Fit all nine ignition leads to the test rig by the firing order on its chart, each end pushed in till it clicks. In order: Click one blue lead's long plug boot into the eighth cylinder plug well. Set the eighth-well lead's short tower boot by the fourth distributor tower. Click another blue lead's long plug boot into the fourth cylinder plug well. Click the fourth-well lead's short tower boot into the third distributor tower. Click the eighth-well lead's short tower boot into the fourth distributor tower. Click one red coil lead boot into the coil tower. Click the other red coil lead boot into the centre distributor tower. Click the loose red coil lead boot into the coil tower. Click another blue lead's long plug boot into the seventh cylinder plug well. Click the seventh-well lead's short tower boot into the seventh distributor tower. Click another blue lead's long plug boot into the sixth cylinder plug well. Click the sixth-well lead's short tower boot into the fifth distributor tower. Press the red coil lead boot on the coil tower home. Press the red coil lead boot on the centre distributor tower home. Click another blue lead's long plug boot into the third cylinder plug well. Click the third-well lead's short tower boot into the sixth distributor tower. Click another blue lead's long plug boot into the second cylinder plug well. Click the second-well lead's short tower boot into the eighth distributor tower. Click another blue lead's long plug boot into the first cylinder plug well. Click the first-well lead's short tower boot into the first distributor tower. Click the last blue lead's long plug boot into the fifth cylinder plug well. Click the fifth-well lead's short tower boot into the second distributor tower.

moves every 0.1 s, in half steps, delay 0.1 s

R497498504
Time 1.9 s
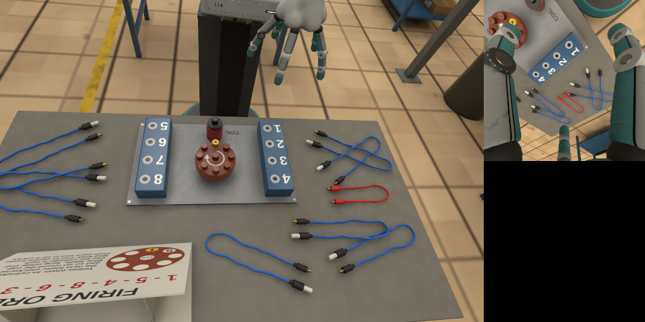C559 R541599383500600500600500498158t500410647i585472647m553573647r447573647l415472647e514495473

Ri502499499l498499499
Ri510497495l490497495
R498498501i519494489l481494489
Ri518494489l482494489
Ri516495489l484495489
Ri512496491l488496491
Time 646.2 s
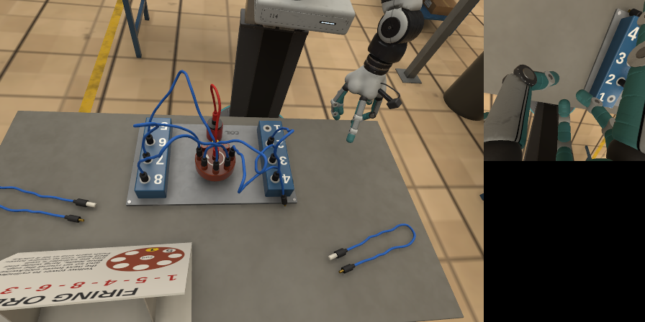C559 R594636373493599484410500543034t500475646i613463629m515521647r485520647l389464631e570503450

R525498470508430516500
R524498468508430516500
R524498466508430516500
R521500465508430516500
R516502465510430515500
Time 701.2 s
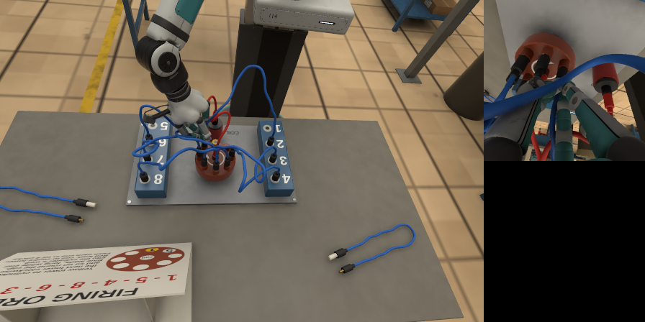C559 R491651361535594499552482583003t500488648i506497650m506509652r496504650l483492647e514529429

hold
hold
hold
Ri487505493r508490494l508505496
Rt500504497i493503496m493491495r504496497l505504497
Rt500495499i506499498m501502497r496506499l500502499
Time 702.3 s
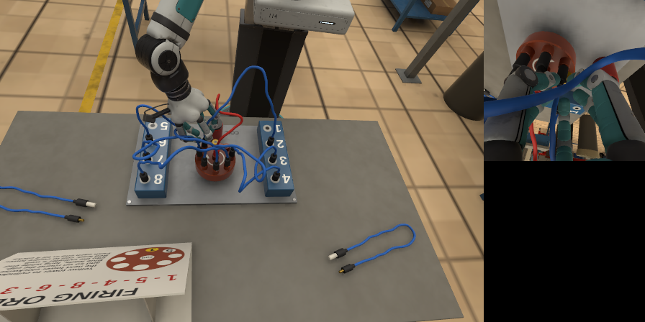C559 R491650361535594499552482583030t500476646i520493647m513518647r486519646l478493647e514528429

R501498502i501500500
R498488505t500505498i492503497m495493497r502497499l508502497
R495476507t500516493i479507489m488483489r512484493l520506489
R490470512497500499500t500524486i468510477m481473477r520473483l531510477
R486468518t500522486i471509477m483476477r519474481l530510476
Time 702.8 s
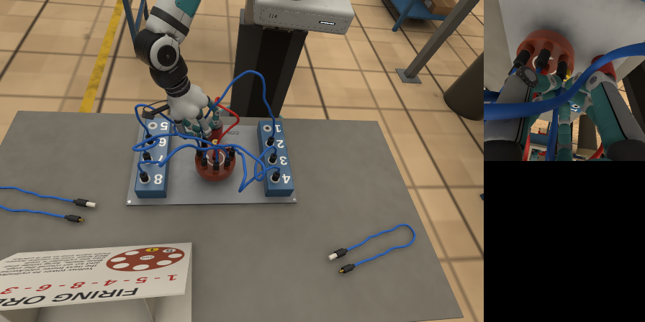C559 R491646362535594498552482584008t500485642i507497640m503507639r492511639l489497642e514526431

R481460525495502498500t500514492i484506488m492486489r509487492l520506485
R477448529491502500500t500508496i491504494m497494497r505496498l513504492
R473440531491502500500t500506498i496504498m501499501r502501502l508503496
R473442531491502500500t500504499i499504500m502502503r500503503l505502497
R481464520t500501500i501503501m503503503r499505503l504501497
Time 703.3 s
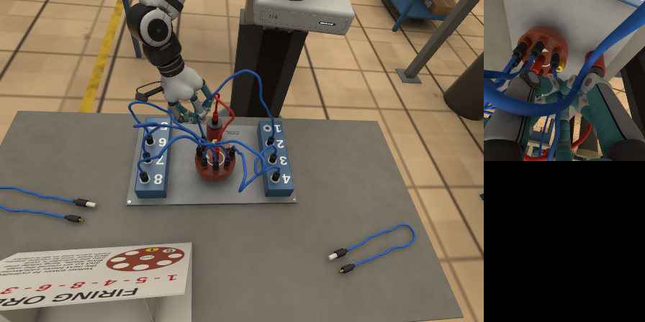C559 R486637368536593492553487584008t500485644i508495642m503506640r491510641l486495645e515518439

Ri502501501m503502503r498504502l504501497
Rt500499501i502500501m504502503r498504502l504502498
Rt500498501i502500501m504502502r498504502l503502498
Rt500498502i502500502m503502502r498503502l503502499
Ri502500502m502502502r498503502l503501499
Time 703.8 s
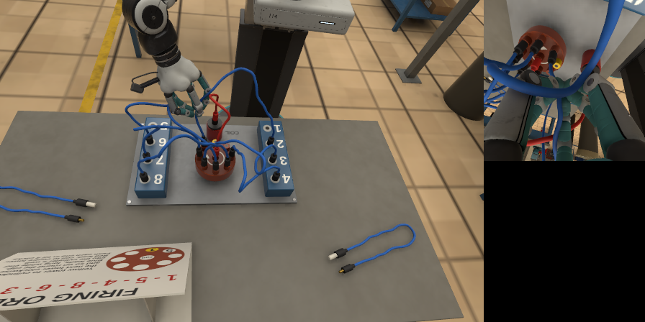C559 R485636369536593492553487584016t500484645i512496644m507510644r489516644l483494647e515518439

Rt500498501
R498496501t500499500m501501501l503501498
R501496497t500496501i505498501m503504501r498502501l500500499
R504496494t500490501i512496501m507510501r495506501l493498499
R505498493t500487501i516494501m510513501r494507501l489497499
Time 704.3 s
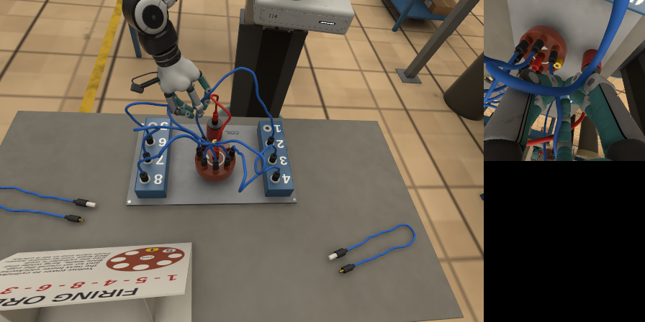C559 R486635368535593492553487584027t500478647i517495646m511515646r486520646l479493647e515518439

R505498493t500489500i514495500r494507500l489497499
R506498495t500492500i511496500m505507500r496505500l492497499
R506498495t500495499i508497500r497503500l495498499
Rr499501501l499499500
Rt500498500r500499500l501500500
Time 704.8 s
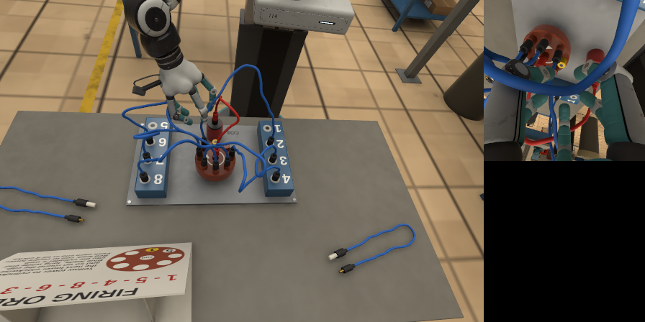C559 R487635366535593492553487584050t500466646i534489646m519526646r480527647l468489646e515518438

Rt500506499i491503497m494492497r506492497l508503498
Rt500518493i475508489m486480488r514480488l522507489
R499496503t500527486i464512479m479471478r521472478l533511479
R494482505497498499500t500520490i473508484m485479484r516479484l526509484
R487466509t500505499i493502498m496495499r504493498l508505497
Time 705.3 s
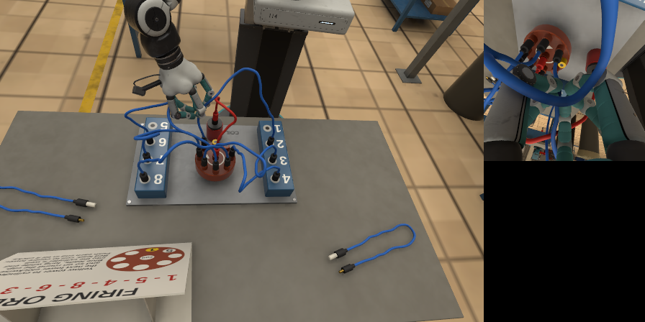C559 R487634366536593491553488584004t500487637i509496635m504505634r494509636l489493637e515518439

R482456513496498502500t500495505i503500505m502503506r499500504l500504502
R478448515t500494505i506500505m504505506r498503504l496501503
R480454514496498500500t500494505i506499505m504506506r498504504l494499505
R481456511496498500500t500488506i514496507m510515508r492512506l486496507
R485452514493496504500t500484505i515495506m511515506r490514505l484495506
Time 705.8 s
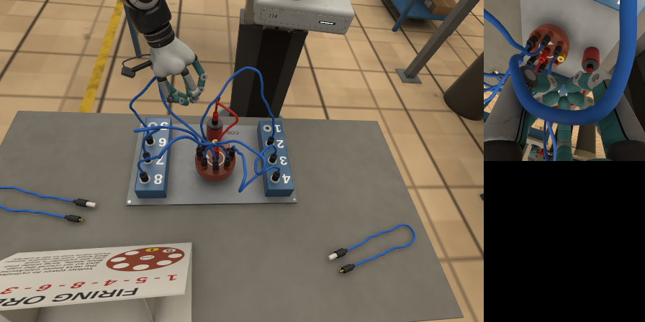C559 R482623369535593489551491586021t500479644i518494643m509513643r490514643l483494643e516513444

R489446519489496505500t500483503i513496503m509513503l487496503
R494442523488494508500t500488501i507498501m505507501
R496440524487492509500t500493500
R501440524487492509500t500501499
R504438522487490511500t500506499r499501500
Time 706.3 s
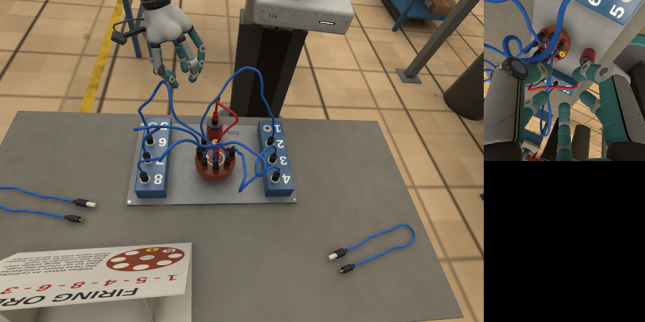C559 R479607375529594480546505589051t500462647i530490647m518526646r482525646l470490646e523504455

R512434521487484515500
R520432519487478520500t500504500
R523436515489478519500
R520444513490482516500
R511466508494490510500
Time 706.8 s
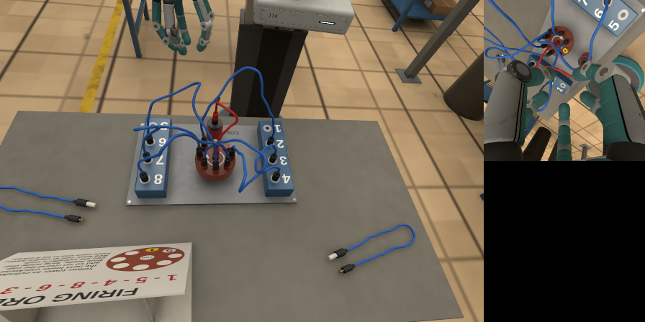C559 R484590379518595473527522594048t500468647i530490647m518526646r481526646l470490646e535497468

R503488505499496503500
R498500501
hold
hold
hold
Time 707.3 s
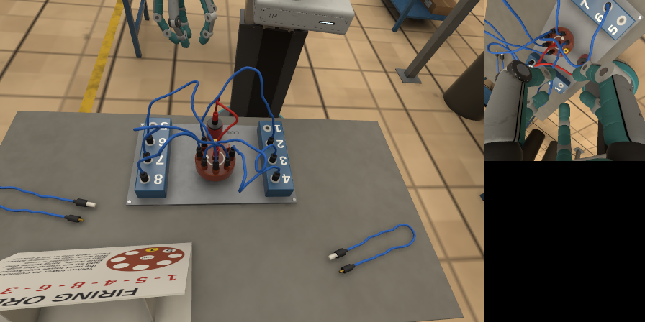C559 R484589379517595473525522594048t500468647i530490647m518526646r481526646l470490646e536496469

hold
hold
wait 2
B502501500
B510505500
B522511500
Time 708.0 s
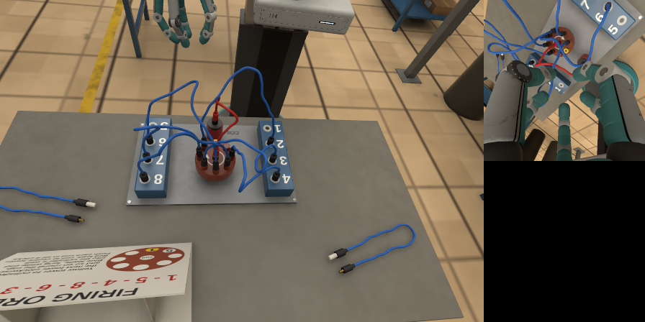C559 R484589379517595473526522594048t500468647i530490647m518526646r481526646l470490646e536496468

B533515500
B538518500
B538518501
B532515501
B520510500
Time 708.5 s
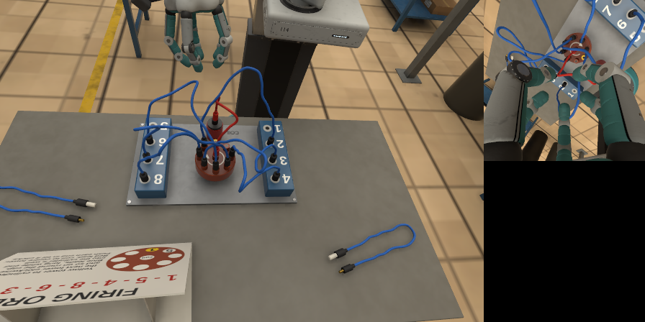C559 R494590357517595473525522594048t500468647i530490647m518526646r481526646l470490646e546496448

B508504500
hold
hold
hold
hold
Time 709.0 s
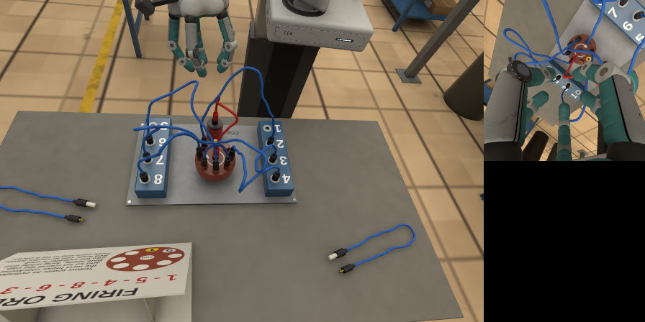C559 R494589357517595473525522594048t500468647i530490647m518526646r481526646l470490646e547496446

hold
hold
hold
Rt500499500i501500500m501501500l499500501
Rt500490503i515495504m506508503r495508503l488496503
Rt500472505i544486503m517524505r483523505l456486503
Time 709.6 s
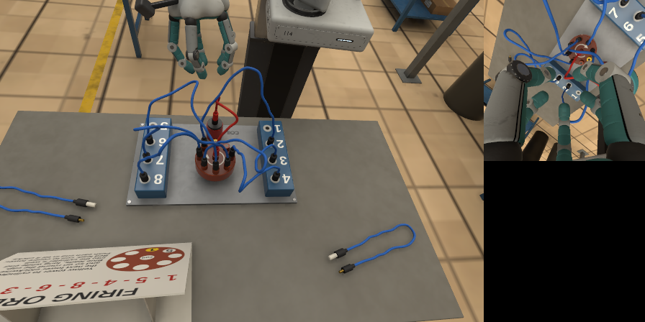C559 R495589356517595473525522594053t500465648i533489648m520528647r480527647l467489648e547496446

Rt500453502i567478491m527538502r474536503l433478492
Rt500455497i560480484m527537497r474535498l438480484
Rt500472495i535488484m519525495r481526495l464488484
Rt500486496i515495490l484495489
Ri510497492l490497492
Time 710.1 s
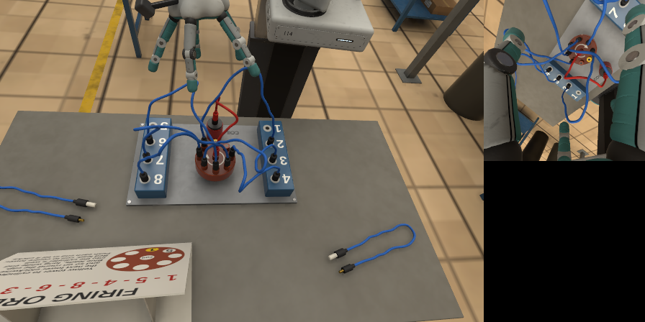C559 R495589356517595473525522594158t500412647i604466636m552571648r449571648l395466636e547496446

Ri509498493l492497493
Rt500501500
R506500499t500504500m499499499r501499499
R528502493503496501500t500507500m497496500r503496500
R555504484503492501500t500509500m495494500r505494500
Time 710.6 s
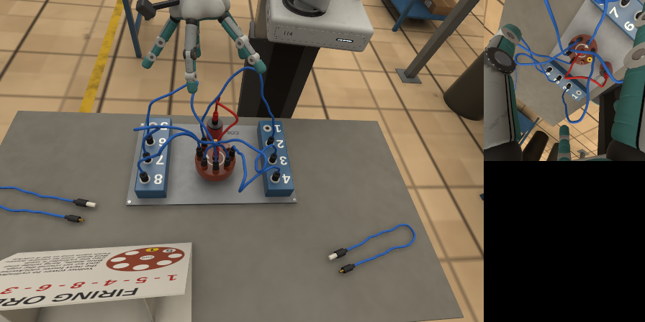C559 R497590355517595474524521595158t500413647i613464630m551570647r449570647l388463629e547496446

R585506474504488503500t500510500m494492500r506492500
R608510467506486504500t500509500m494492500r506492500
R620510463506484504500t500507500m494492500r506492500
R622510463505484502500t500505500m494492500r506492500
R622512463505484502500t500505500m494492500r506491500
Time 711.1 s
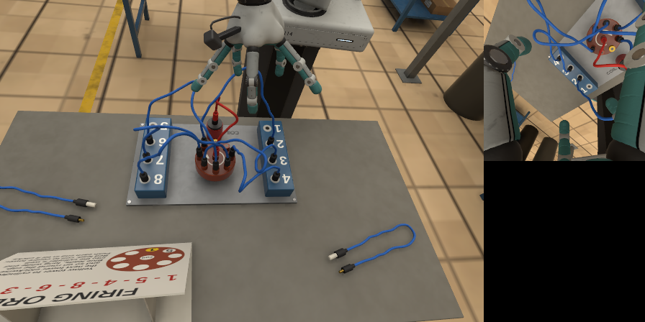C559 R526593346517597481511517598128t500427647i613464630m542558647r458558647l387463629e554496444

R621516461506482504500t500506500m494492500r506491500
R615526457506482504500t500507500m494491500r506491500
R608540452506482504500t500508500m494491500r507491500
R593556450504484505500t500508500m494491500r507491500
R580568450504484505500t500508500m493491500r507491500
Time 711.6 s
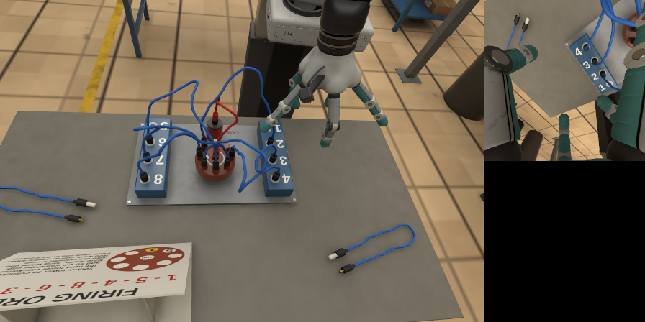C559 R557602333514599490494511599099t500438647i613464630m533545647r468544647l387463629e559499432

R567578450504484503500t500508500m493491500r507491500
R555584449502484504500t500508500m493491500r507491500
R550588447500484504500t500509500m493491500r507490500
R548590448502484504500t500510500m493490500r507490500
R548592448503484505500t500510500m493490500r507490500
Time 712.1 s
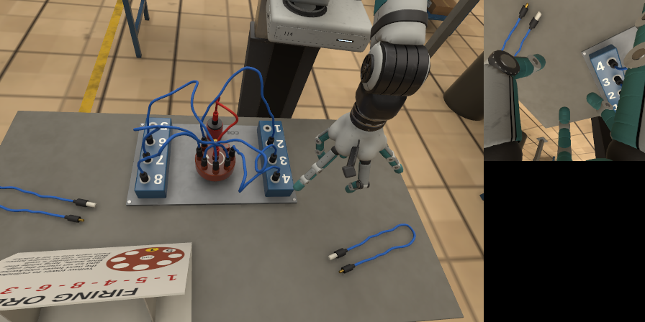C559 R573626318511599497478506597067t500451647i613464630m523531647r478531647l387463629e565513409

R548592448501486506500t500511499m493490499r507490499
R548590448500486504500t500511499m493490499r504495499
R546590448500484504500t500511500m496495500r504495500
R546590448498484505500t500511500m497496500r503496500
R545590447499484507500t500511500
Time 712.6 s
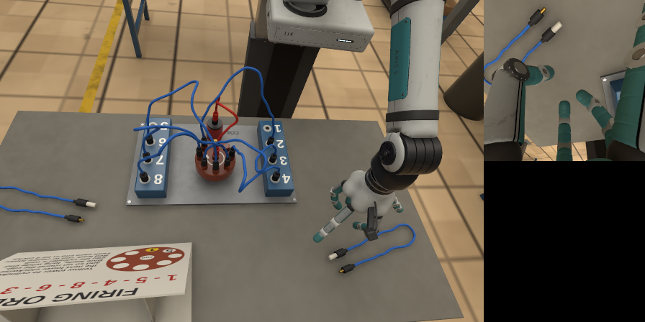C559 R587652304505600500463502593039t500469647i613464630m515520647r485521647l387463629e573535390

R545590447499486507500t500503498m497496498r502496498
R542586450498486505500t500512494i498500502m492489494r508489494l504502504
R534568461499488503500t500502500i500499500m500500501r500500501l499500500
R523546473498492501500m502503502r498503502l499500499
R509520487i501500499m503505502r497504502
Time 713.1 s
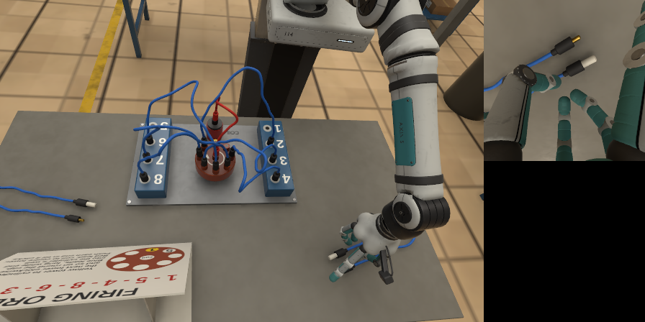C559 R599673291500600501452499588026t500477645i612463630m512516646r488516646l388464630e580563380

R501504497498498501500t500507497i499501501m496495497r504494497l501500501
Rt500501501i501500499m501501500r499501500l498499498
Ri502499498l496499497
Rl498499498
hold
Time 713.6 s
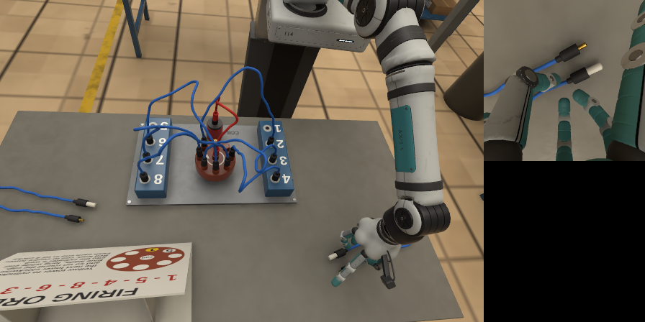C559 R599674291500600500451500587028t500477647i612464630m513518646r487518646l388463630e581564380

R495496503i501500499
R494496501
hold
Ri502499498
hold
Ri502499498
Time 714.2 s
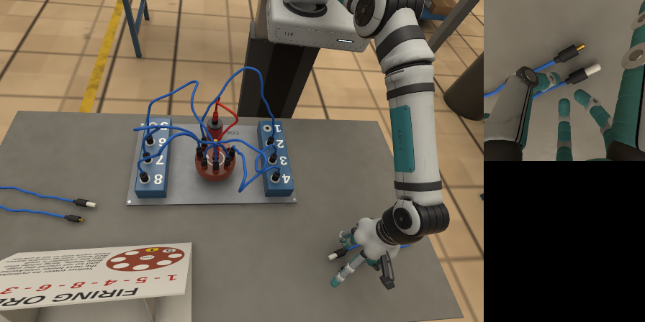C559 R598673291500600500451500587030t500477647i611464631m513518646r486518646l387463629e581564380

R488506503499506498500
R475520503499514498500
R470528503500514500500
R475528503500510500500
R486526503500508500500
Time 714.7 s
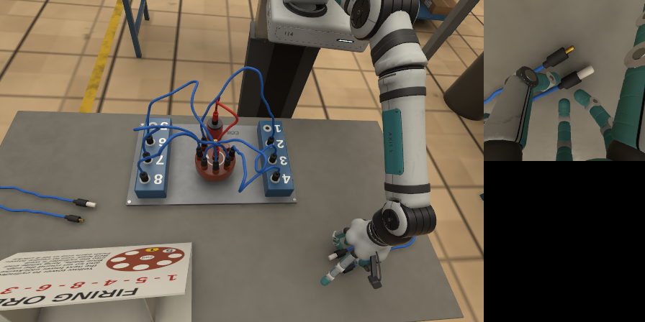C559 R594678291500600500459500591030t500477647i613463629m513518646r486518646l387463629e578567379

R493526504
R497520504
hold
hold
hold
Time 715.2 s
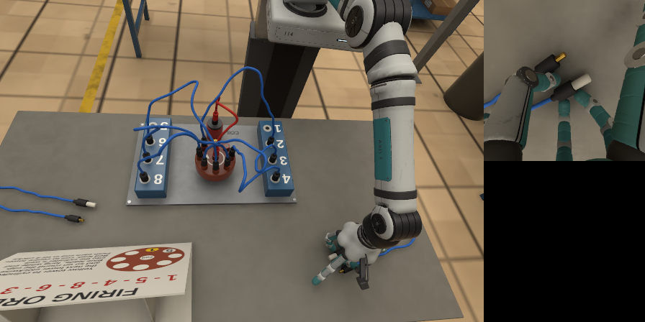C559 R593683291500600500461500592029t500478646i613463629m513518646r486518646l387463629e578570379

Rt500503500m498498500r502498500
Rt500507500m496495500r504495500
Rt500510500m494492500r506492500
Rt500501500m499499500r501499500
Rt500504497i498501502m498497497r502497497l501501501
Rt500509494i495502504m496494495r504494495l504502504
R499496503t500511494i493503506m495492495r505492495l506502506
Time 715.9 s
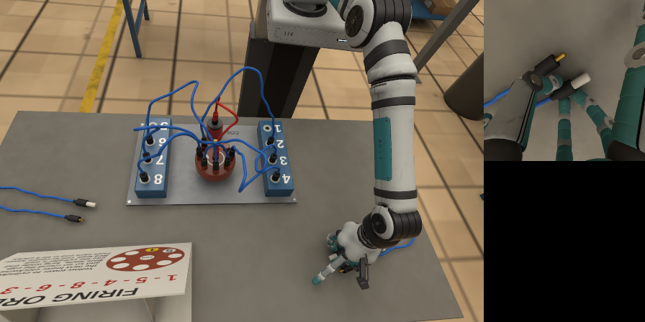C559 R593683291500600500461500592020t500483646i612463630m510515646r489515646l388464630e578570379

R497484504i494502505l506502505
R497466504i494502505l506502505
R498448501t500510494i494502505l506502505
R498440501i494502504l506502505
R499442503i494502504m496492496
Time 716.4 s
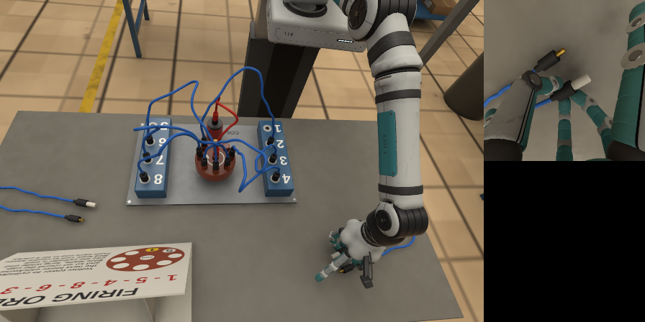C559 R593675291500600500461500592018t500484646i602467638m510514646r490515646l397466638e578562380

R499458503i494502503r504492496
R499480503t500510495i494502503
Ri494502503
Ri494502503
hold
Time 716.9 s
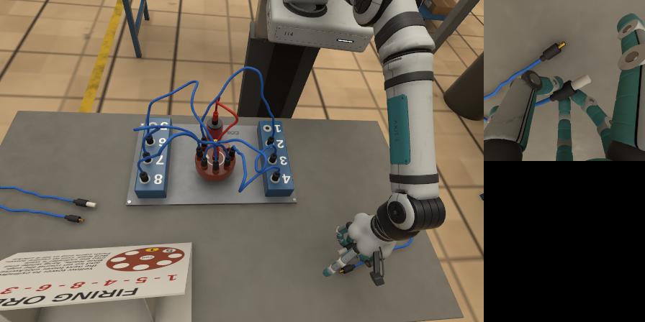C559 R593669291500600500461500592018t500484646i593470643m510514646r490514646l400468640e578559381

R494496519504500494500
R488494544511500486500
R482490567516502479500
R480488586522504472500
R477488594519504466500
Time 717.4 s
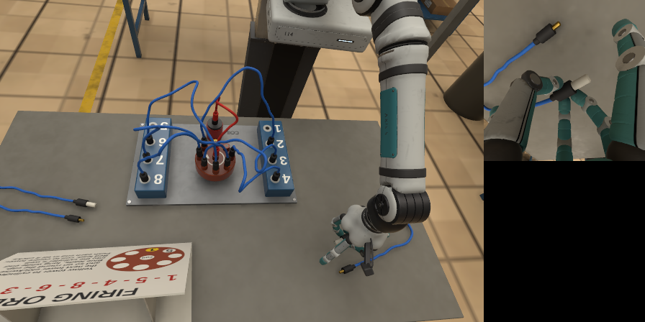C559 R591668302512599509462496592018t500484646i590471645m510514646r490514646l400468640e572550383

R472490594516506463500
R470490588515508466500
R467490578511510468500
R464490571507510470500
R460490569504510471500m498492496
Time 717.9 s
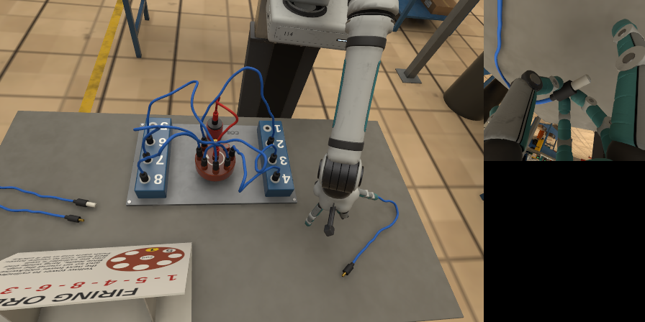C559 R584665325543588519468496594018t500484646i590471645m509514646r490514646l400468640e559538388

R459490562501512475500
R460492551501512479500
R463498534500508487500
R466502517
R470504506501500497500
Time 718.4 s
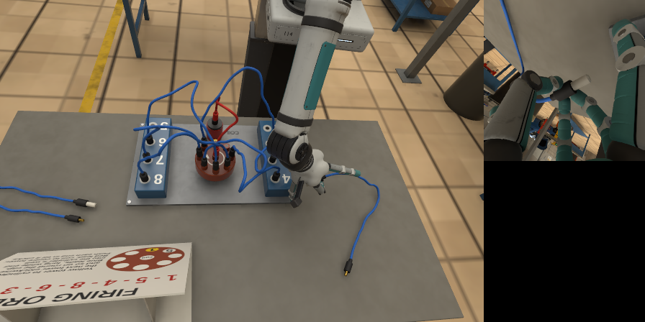C559 R574663338560579514476501597018t500483646i590471645m510514645r490514646l400468640e548534392

R470504503502498499500
R477502502t500511494r503492496
hold
hold
hold
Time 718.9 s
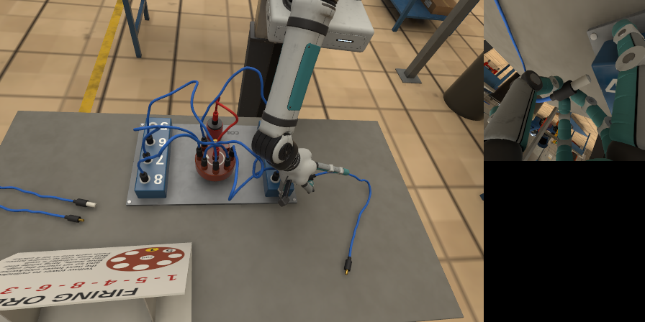C559 R569664339560579515475500597018t500483646i590471645m510514645r490514646l400468640e546536391

hold
hold
hold
hold
hold
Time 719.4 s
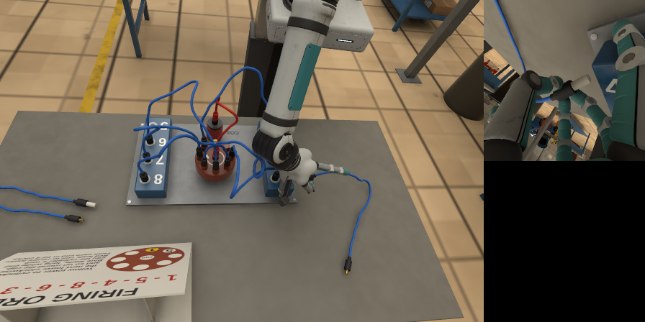C559 R569664339560579515475500597018t500483646i590471645m510514645r490514646l400468640e546536391

hold
Rm499492497r502491496
hold
hold
hold
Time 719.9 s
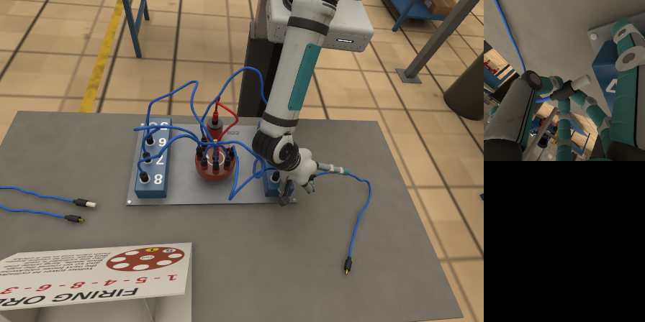C559 R569664339560579515475500597018t500483646i590471645m510514646r490514646l400468640e546536391

R497510504
R495520504
R493516504
R493506504
R495498503
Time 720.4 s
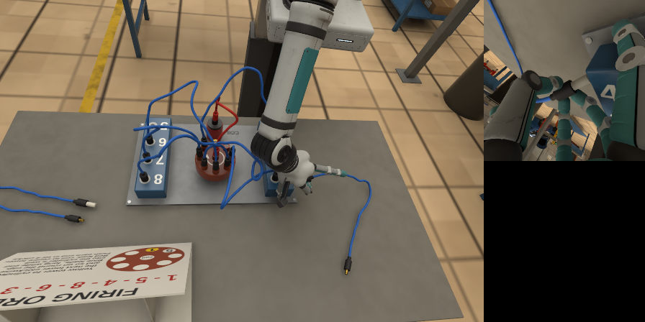C559 R568667339559579515475500597018t500483646i590471645m509514646r489514646l400468640e546537391

R494494501
R492492502
R491492500
R488490499
R487488500
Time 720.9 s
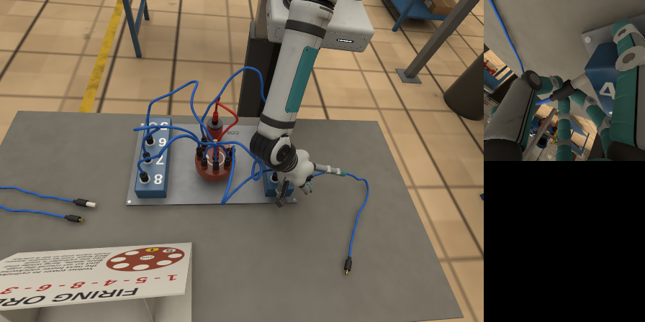C559 R567666338559579516475500597018t500483646i590471645m510514646r490514646l400468640e545537391

R486488498
R486490498
hold
hold
hold
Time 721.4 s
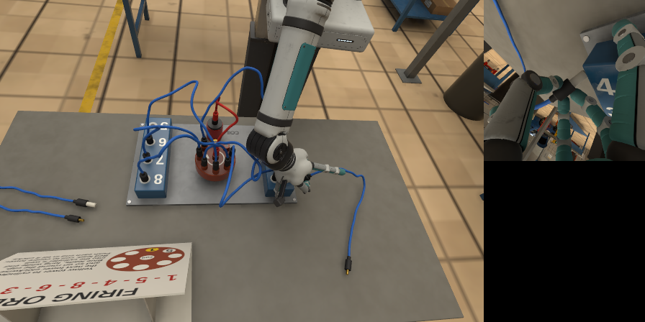C559 R566664338560579515475500597018t500483646i590471645m510513646r489513646l400468640e544536392

hold
hold
hold
hold
hold
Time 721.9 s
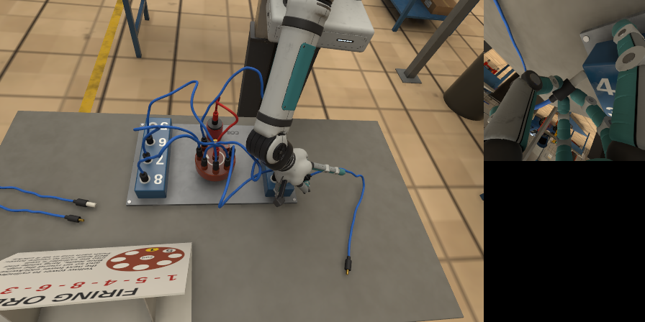C559 R566664338560579515475500597018t500483646i590471645m510513646r489513646l400468640e544536392

hold
hold
R490496498t500513492m500492496r503493496
R488494497499500503500
R488492497497500508500
